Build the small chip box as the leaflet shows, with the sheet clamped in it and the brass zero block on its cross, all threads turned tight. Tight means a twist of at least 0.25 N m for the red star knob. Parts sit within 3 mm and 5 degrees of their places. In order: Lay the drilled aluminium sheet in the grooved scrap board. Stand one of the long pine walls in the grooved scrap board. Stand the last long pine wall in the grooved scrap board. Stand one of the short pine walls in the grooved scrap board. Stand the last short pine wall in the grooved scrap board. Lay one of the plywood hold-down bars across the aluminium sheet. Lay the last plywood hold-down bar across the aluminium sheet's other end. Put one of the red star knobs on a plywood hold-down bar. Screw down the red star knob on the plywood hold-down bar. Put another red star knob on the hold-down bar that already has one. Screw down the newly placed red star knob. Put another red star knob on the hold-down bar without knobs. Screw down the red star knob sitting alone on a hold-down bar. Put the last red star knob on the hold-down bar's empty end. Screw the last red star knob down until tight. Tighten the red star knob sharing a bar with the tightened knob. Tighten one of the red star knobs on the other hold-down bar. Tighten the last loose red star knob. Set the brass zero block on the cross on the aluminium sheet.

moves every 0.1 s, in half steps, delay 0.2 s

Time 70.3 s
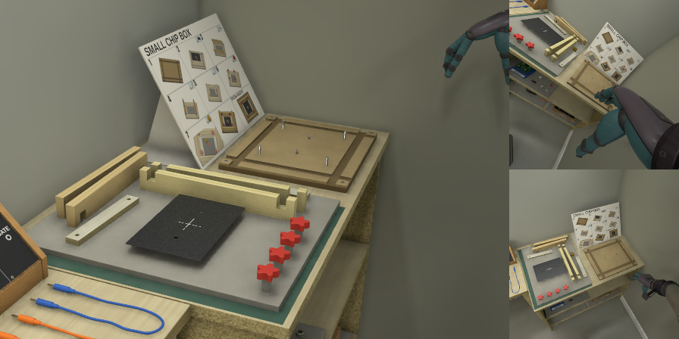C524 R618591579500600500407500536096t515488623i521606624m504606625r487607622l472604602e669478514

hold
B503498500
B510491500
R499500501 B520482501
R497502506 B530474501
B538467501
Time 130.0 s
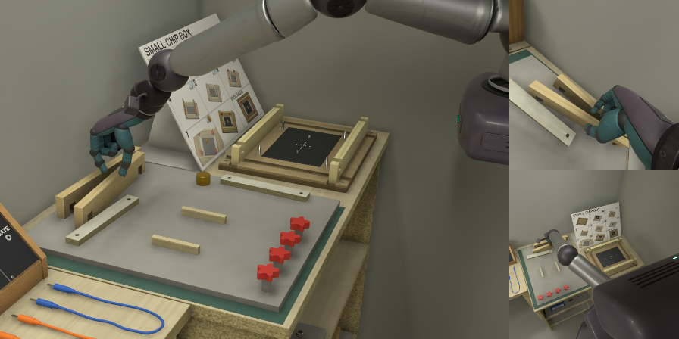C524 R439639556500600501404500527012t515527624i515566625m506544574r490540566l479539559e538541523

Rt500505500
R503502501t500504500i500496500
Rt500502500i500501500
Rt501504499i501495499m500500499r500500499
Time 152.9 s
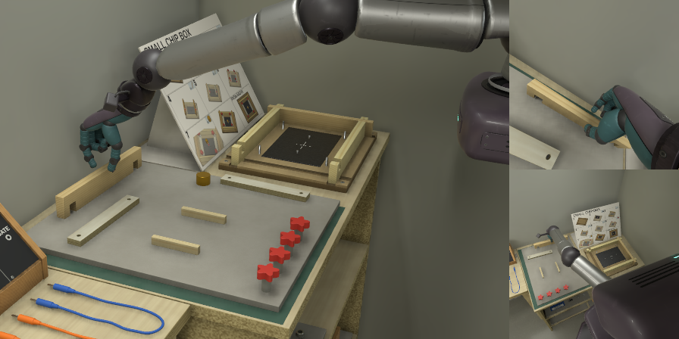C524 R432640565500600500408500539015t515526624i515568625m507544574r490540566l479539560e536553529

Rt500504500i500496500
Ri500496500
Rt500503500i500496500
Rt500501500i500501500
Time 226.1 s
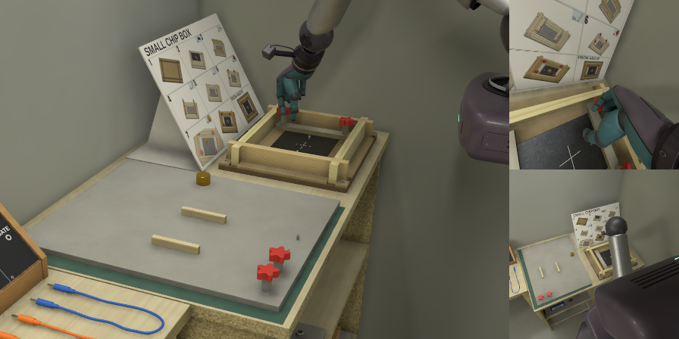C524 R529637646503600494466507594025t515517624i516571625m507543574r490540566l479539559e560513576

R491502525500482500500
R499500530500482500500i499508500
R513498532500482500500i499505500
R523498532500484500500i499500500
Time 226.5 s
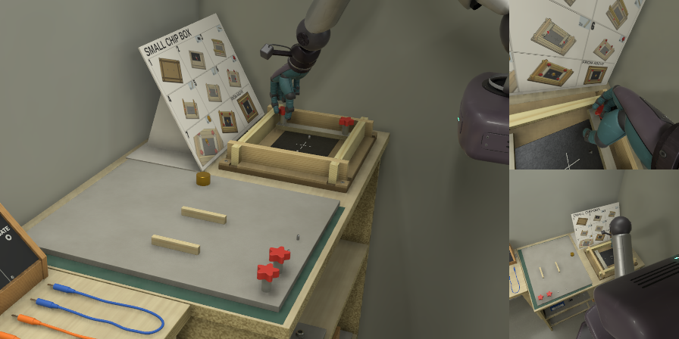C524 R526638648503600493458507591029t515517624i515579625m507543574r490540566l479539559e564513581

R534498525500484500500i499497500
R541498516500482500500i500495500
R543498506501482502500i501495500
R549500498500482500500i500494500
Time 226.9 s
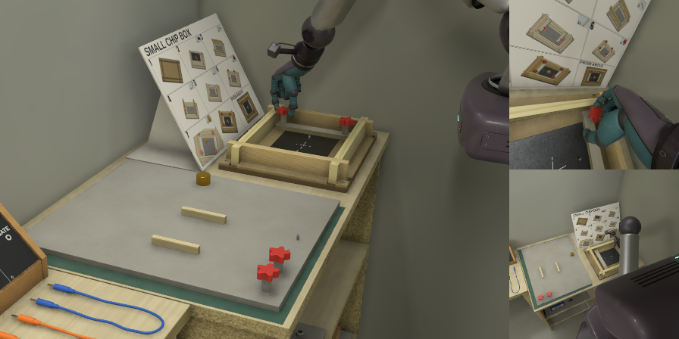C524 R528638653504600494450508586031t515517624i514582625m507543574r490540566l479539559e571513589

R545500488500482500500i500492500
R539500480500482500500i500490499
R526500474498482501500i501489499
R511500470498482501500i501489499
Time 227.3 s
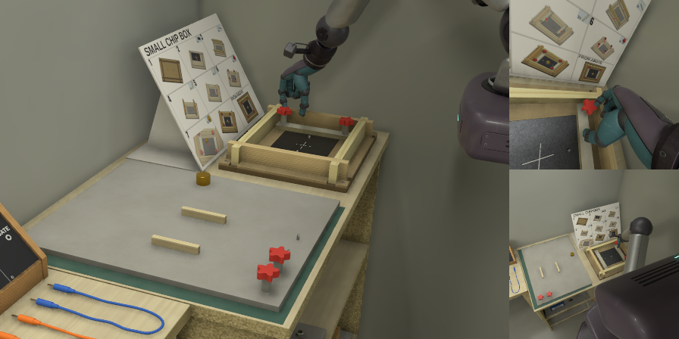C524 R534637654504600495441507581031t515517624i514583626m507543574r490540566l479539559e582511596

R495500472500482500500i501491499
R483500474500482500500i501495500
R474500478499482498500
R469500482497482499500i501499500
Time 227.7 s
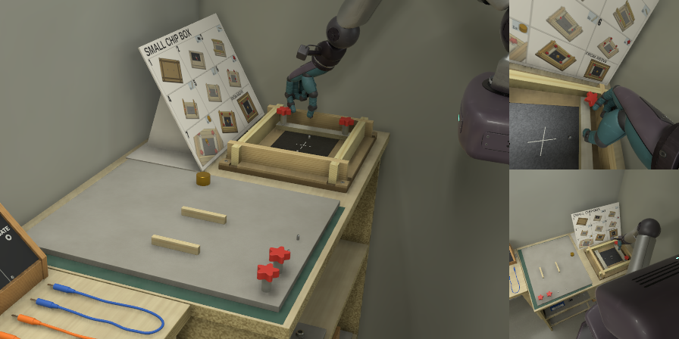C524 R537637651504600495434507575027t515517624i514574625m507543574r490540566l479539559e588510599

R468500491500482500500i501502500
R468500500500482500500i501504501
R473500509500482500500i500506501
R481500518500482500500i500507501
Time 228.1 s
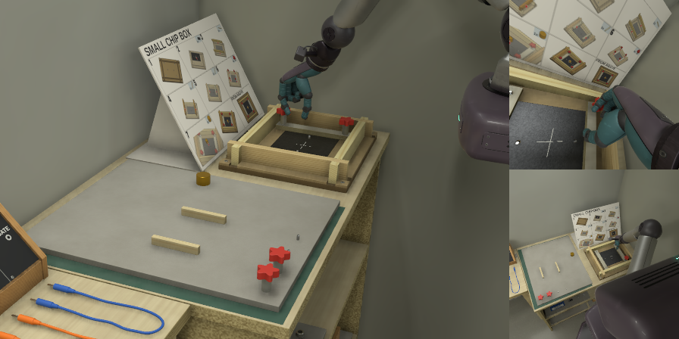C524 R533637648506600495427507567024t515517624i515569624m507543574r490540566l479539559e590511601

R492498527500482500500i499507501
R503498533500482500500i499508501
R515498537500482500500i499507501
R526500537501484502500i499506500
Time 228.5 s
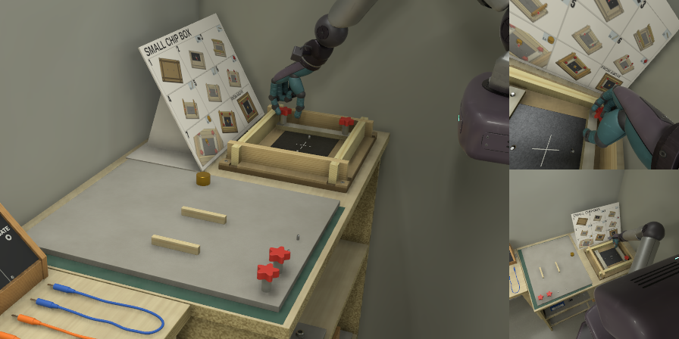C524 R529638650506600495420508559026t515517624i516573625m507543574r490540566l479539559e594515605

R538500534501484502500i498503500
R545500525500484500500
R547500515500482500500i498497499
R545500505500482500500i499494499
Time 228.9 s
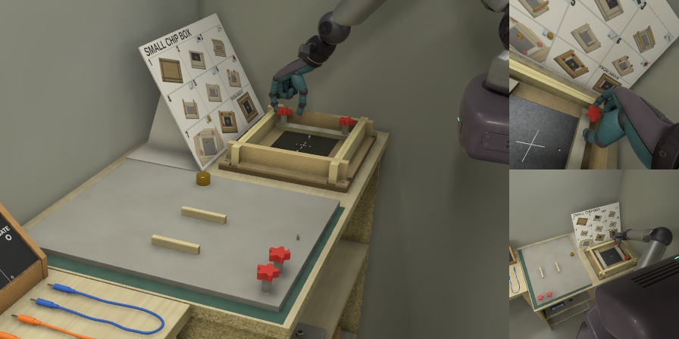C524 R531638655506600496414507551030t515517624i516582626m507543574r490540566l479539559e604521611

R539500495500482500500i500491499
R530500484499484498500i501490500
R516500474499482498500i502489500
R502500469500482500500i502490500
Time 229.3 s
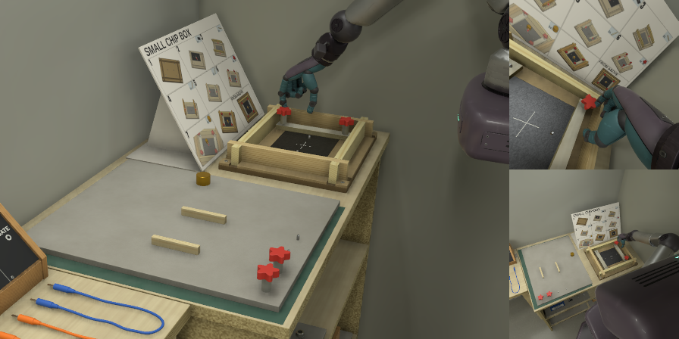C524 R537638658506600497410507542032t515517624i513584625m507543574r490540566l479539559e616525615

R491500467498482501500i502493500
R482500466498482501500
R477500470500482500500
R471500477500480500500i501502500
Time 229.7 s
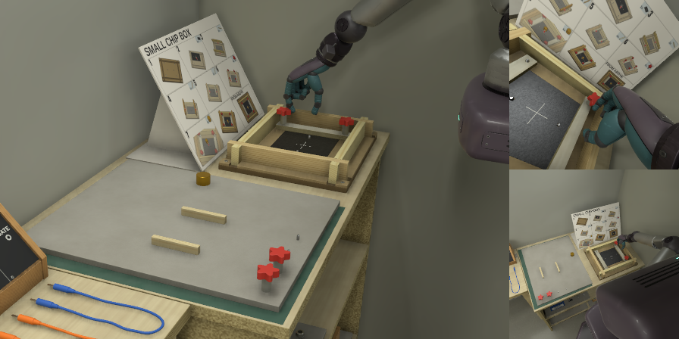C524 R539637655507600498406507533026t515517624i514572625m507543574r490540566l479539559e620526616

R471502488500480500500i500504500
R471500499500482500500i500506500
R477500512500482500500i500508501
R481500523500482500500i499509501
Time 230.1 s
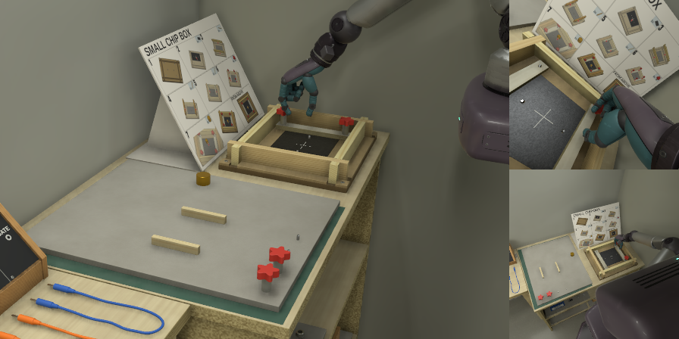C524 R534638651507600499403507523024t515517624i516569624m507543574r490540566l479539559e620529617

R489500532500482500500i499509501
R500498539500484500500i499507500
R507498534500486500500i499506500
hold
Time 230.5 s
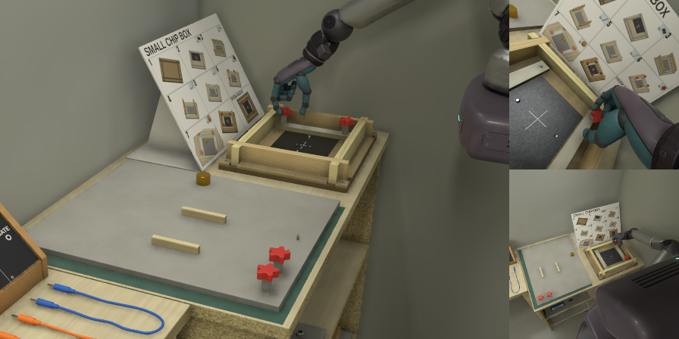C524 R531638654507600499401507513027t515517624i516575625m507543574r490540566l479539559e619536619

R507498512i498501500e508516503
Ri498498500
hold
Ri499496500
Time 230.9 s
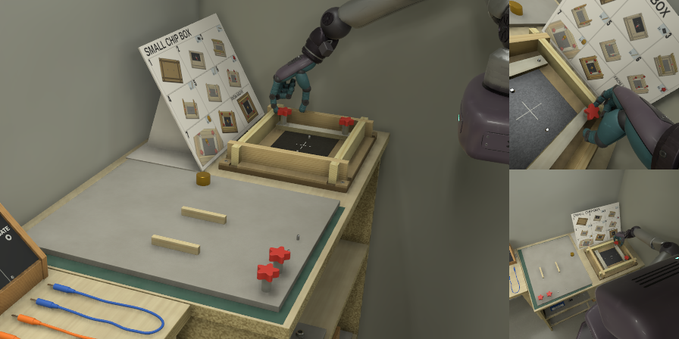C524 R531638658507600499400507506030t515517624i516582625m507543574r490540566l479539559e621540620

Ri499495500
Ri500495500
Ri500494500
Ri500493500
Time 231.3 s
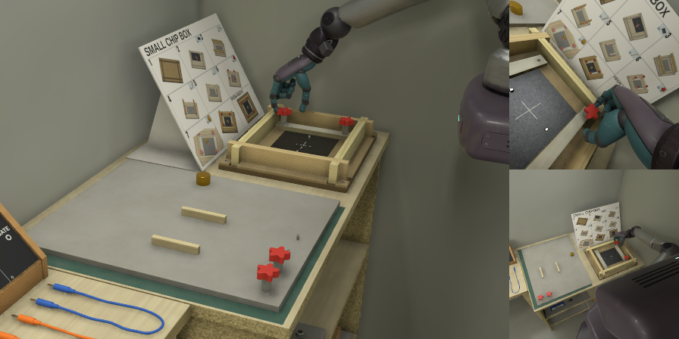C524 R531638658507600499400507506030t515517624i514581625m507543574r490540566l479539559e621541620

R504494500t500504501i500498500
R504476500i501499500
R504452499i501500499
R503412497t501501500i501497500
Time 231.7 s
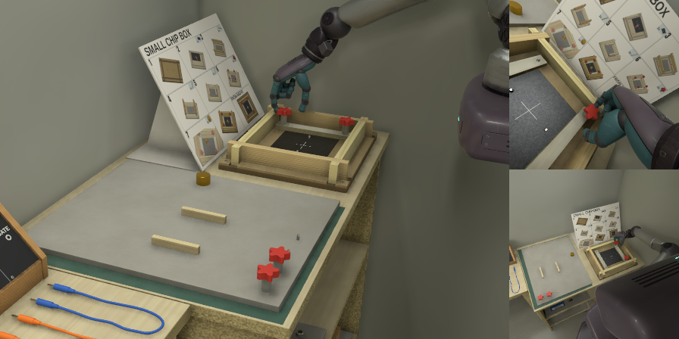C524 R531638658507600499400507506029t515518624i514580626m507543574r490540566l479539559e621541620

R501388482500500500500t501506498i501490499m500500499r500500498l500500499
R496396443500496500500t501508498i501490499m500500497r500500497l500500498
R492426395500494500500t500501500i500496500m499500500r500500501l500500501
R490464357501492502500t500500501i500499500m500500501r500500501l500500501e511420468
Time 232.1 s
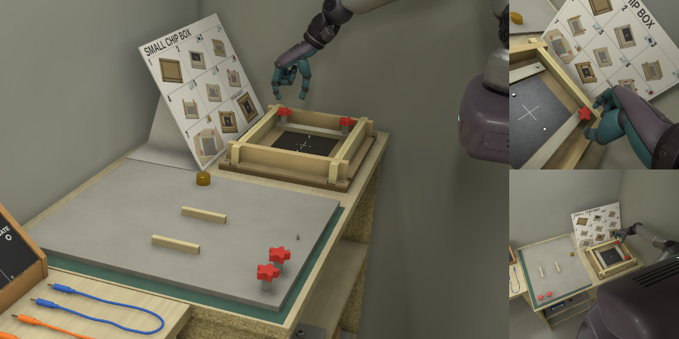C524 R531627658507600500400507507023t515522624i515577625m507543574r490540566l479539559e623533618

R488492337501490502500t500507499i500492499m500500499r500500499l500500499
R488506330499490503500t500501500i500497500m500500501r499500500l501500500
R489512328499490503500t499497500i499500500r500500501
R488514326499490503500i499504501l500500501
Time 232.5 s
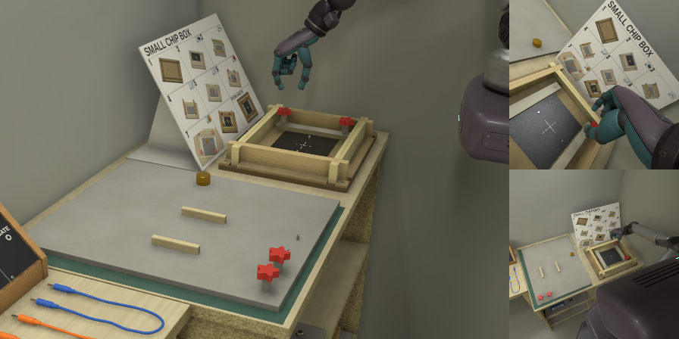C524 R530618639506600500400506503016t516526624i516570625m506543573r490540566l478539559e624519613

R489514328499490503500
R488514326499490503500
R489514328499490503500
R489514328499490503500
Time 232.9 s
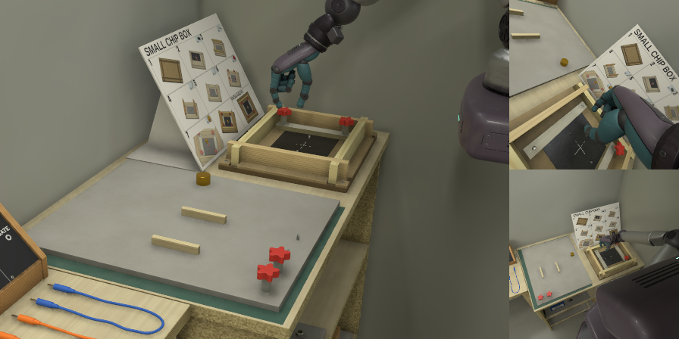C524 R527620611505600500400505497018t515523624i515571625m506543574r490540566l478539559e617508606

R489512328499490503500
R489512328499490503500
R489512328501490502500
R488514330501490502500
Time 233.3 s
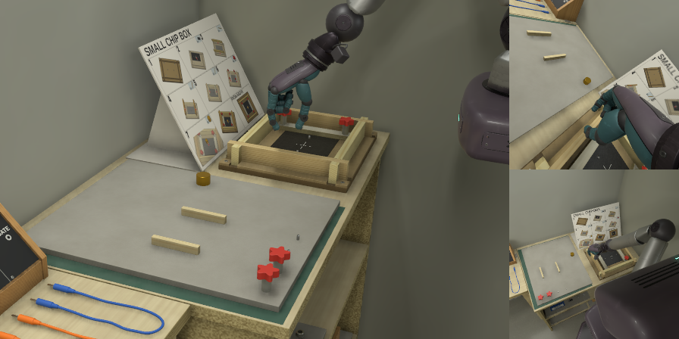C524 R525623583504600500400504491019t515523624i515571625m506543574r490540566l478539559e600498594

R488514330501490502500
R488514330499490503500
R489514328499490503500
R489512328499490503500
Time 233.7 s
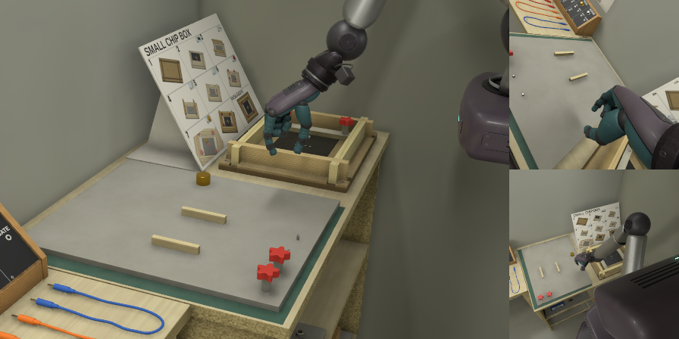C524 R522625555503600500401503486019t515523624i515571625m506543574r490540566l478539559e580492573

R489514328501488502500
R489514328501488502500
R489514330499490503500
R491518340499490503500
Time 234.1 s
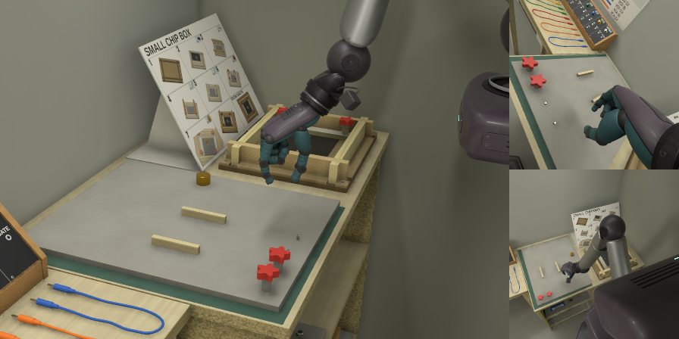C524 R520628528502600500402502480019t515523624i515571625m506543574r490540566l478539559e567492550

R493524359499492503500
R496534400
R499542440500496500500
R500532474
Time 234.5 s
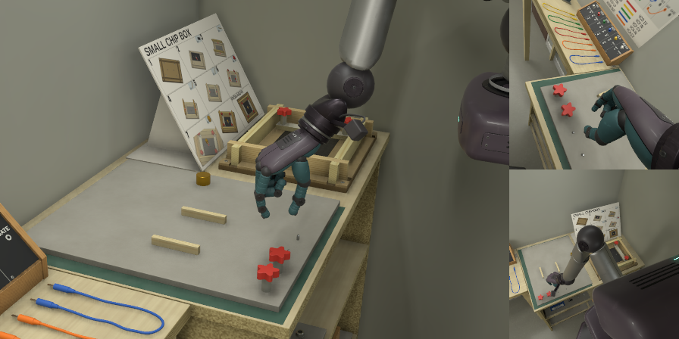C524 R518631501501600500403501475019t515523624i515571625m506543574r490540566l478539559e562495528

hold
hold
hold
hold
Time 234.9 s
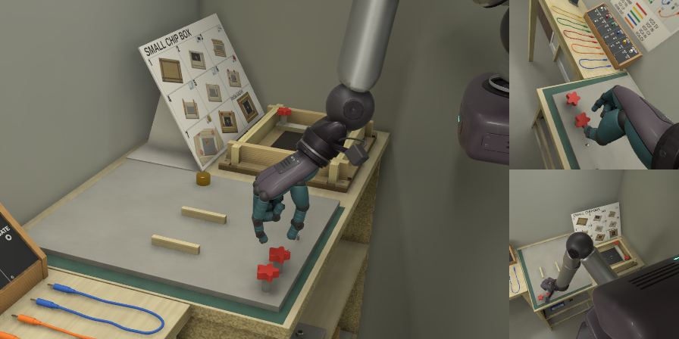C524 R517637494501600500404501474019t515523624i515571625m506543574r490540566l478539559e558500521

hold
hold
hold
R504500505
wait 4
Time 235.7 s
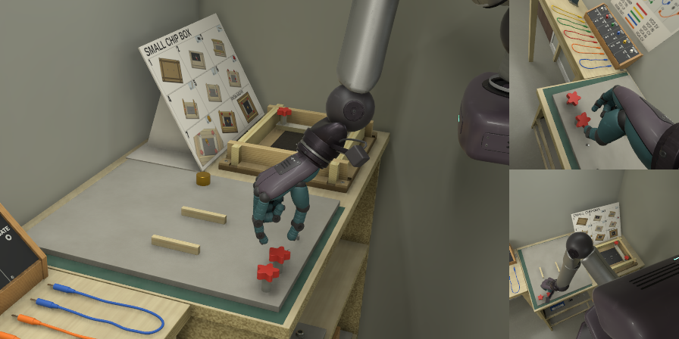C524 R517637494501600500404501473019t515523624i515571625m506543574r490540566l478539559e558500522

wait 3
R503512501499500503500
R503526503
R505536502
R505534502t500505500i500495500
R504524500
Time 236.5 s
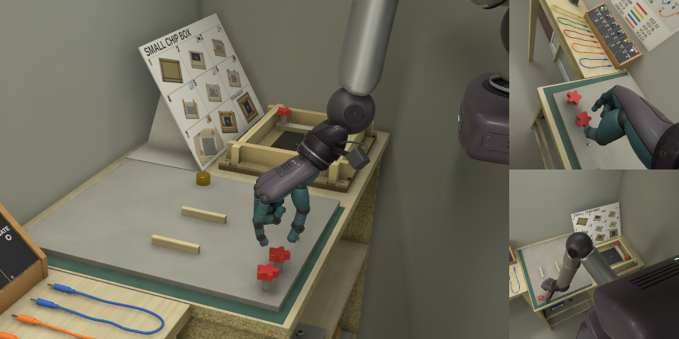C524 R518639494500600500404500473019t515523624i515571625m506543574r490540566l478539559e556502522

Ri500495500
R503504501t500504500i500495500
Rt501501500i500499500
Rt501504499i501494498m500500499r500500499
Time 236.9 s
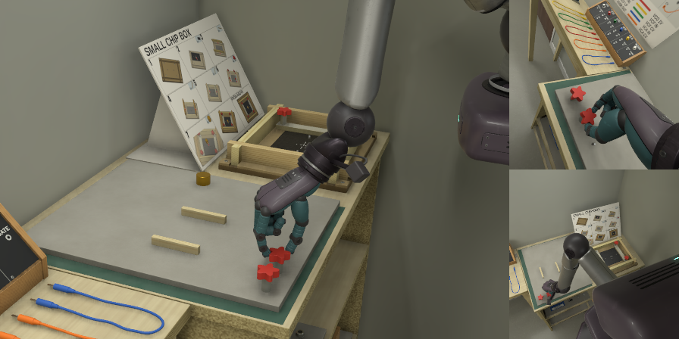C524 R518643494500600500404500473013t515527624i515567626m506543574r490540566l478539559e553506522

Rt501509498i501490497m500500497r500500497l501500497
Rt501511497i501489497
R503494501t501509498i501492498m500500497r500500497
R503476501m500500497r500500497l501501498
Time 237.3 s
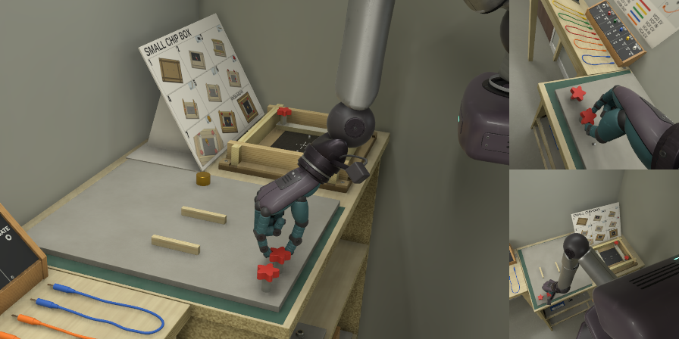C524 R518644494500600500404500473011t515528624i515565625m506543573r490540565l478539559e553506522

R501452504501502502500m500500497r500500497l501501498
R501418513m500500497r500500497l500500498
R504398531500506500500m500500497r500500497l500500498
R508410574500514500500
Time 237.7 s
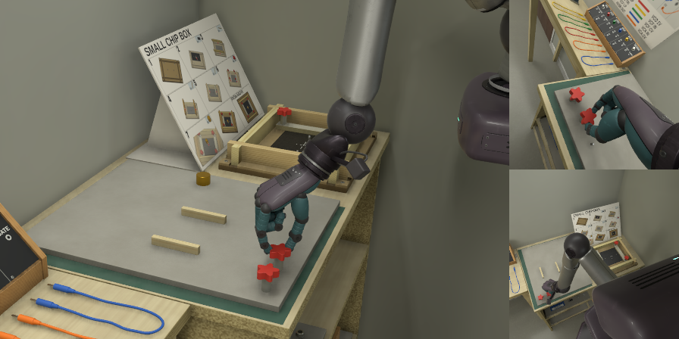C524 R518641494500600500404500474011t515528624i515564625m506543569r490540562l479540555e555504522

R511438618500522500500m500500497r500501497l500501498
R514470652500528500500
R513488665500530500500
R515496671500530500500m500501498r499501499l500501499
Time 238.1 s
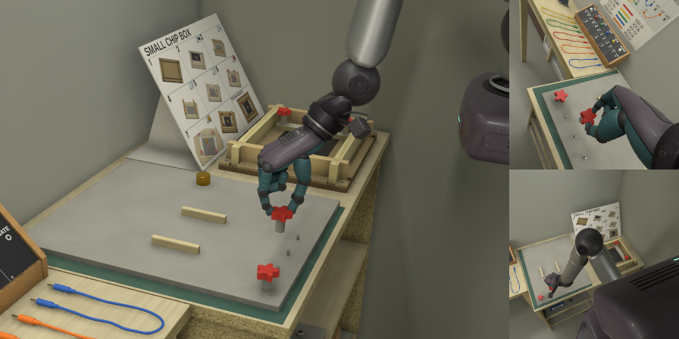C524 R518627503499600500402499480011t515528624i515564625m506543566r490540559l479540553e566491528

R515498671500530500500
R516498673500532500500
R515498671500532500500m500501499r500501499
R515498671500532500500
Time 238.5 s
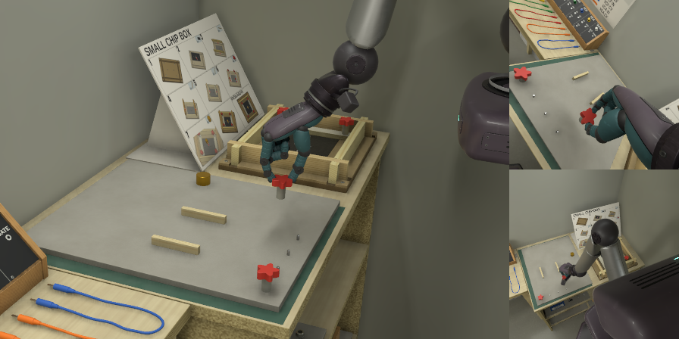C524 R520625531499600500400499496011t515528624i515564625m506544563r490541557l478541552e569489544

R515500671500532500500
R516500673502532499500
R516500673502532499500
R515498671502532499500
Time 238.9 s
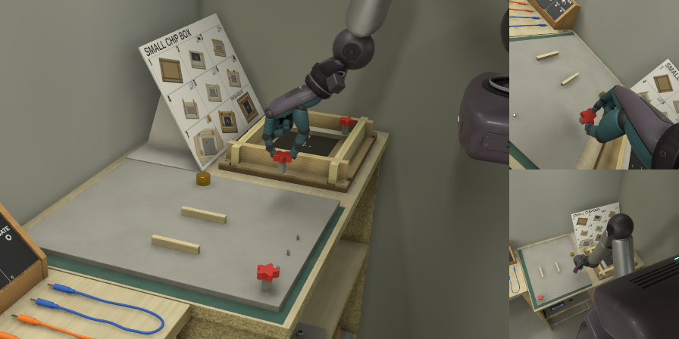C524 R522625558499600500401499514011t515528624i515564625m506545563r490542556l478542551e574489560

R515498671500532500500
R515498671501530502500
R515498671501530502500
R515498671501532502500
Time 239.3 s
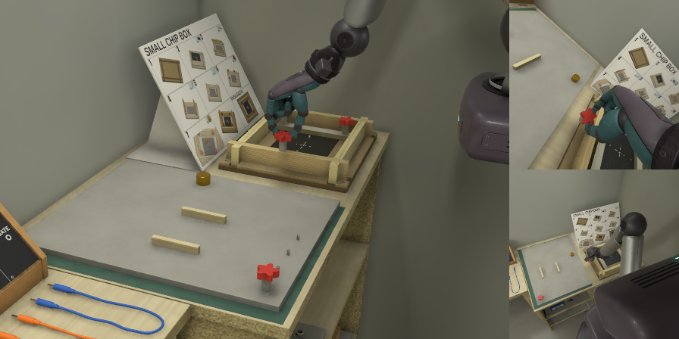C524 R524626586500600500405500532011t515528624i515564625m506545563r490542556l478542551e581491573

R514498669502532499500
R514498669502532499500
R514498669502532499500t500510497i501490497r500501499l500500499
R514498669500532500500t501512497i502488497
